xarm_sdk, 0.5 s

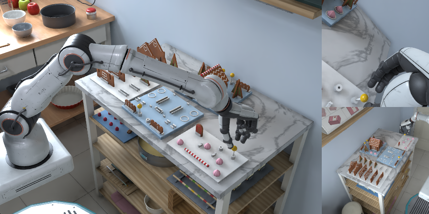R 665 -461 97, 0 -20 -98, 100 7 -1, 33, tips 21 39 177, 34 93 178, 9 93 178, -14 57 94, -30 55 84. Base. Camera -168 -1126 1031, 48 64 -61, 81 -59 1
arm.set_servo_cartesian([664.7, -460.7, 96.7, -179.4, 11.7, 93.9])
arm.set_gripper_position(203)
arm.move_thumb(20.9, 39.3, 176.7)
arm.move_index(34.1, 93.0, 178.3)
arm.move_middle(9.0, 93.5, 177.8)
arm.move_ring(-13.9, 57.1, 93.5)
arm.move_little(-29.9, 55.5, 84.5)
base.move(0.0, 0.0, 0.0)

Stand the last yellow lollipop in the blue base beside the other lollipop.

arm.set_servo_cartesian([665.4, -461.5, 95.7, -179.8, 12.3, 93.8])
arm.set_gripper_position(204)
arm.move_thumb(20.9, 39.5, 176.7)
arm.move_index(34.1, 92.6, 178.3)
arm.move_middle(9.0, 93.7, 178.3)
arm.move_ring(-13.9, 57.1, 92.8)
arm.move_little(-29.8, 55.0, 84.0)
